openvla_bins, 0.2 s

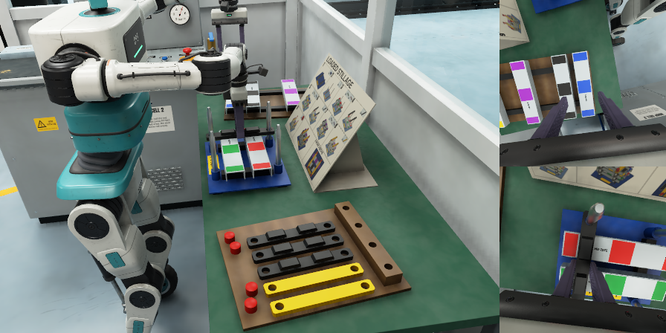R -32 -114 1351, 4 84 55, 14 54 -83, 29. L -68 -427 1581, 4 84 55, -100 5 0, 68. Base. Camera 1539, -4 -84 -55

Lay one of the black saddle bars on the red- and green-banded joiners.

128 128 128 128 128 127 82 128 128 128 128 128 128 135 128 128 128
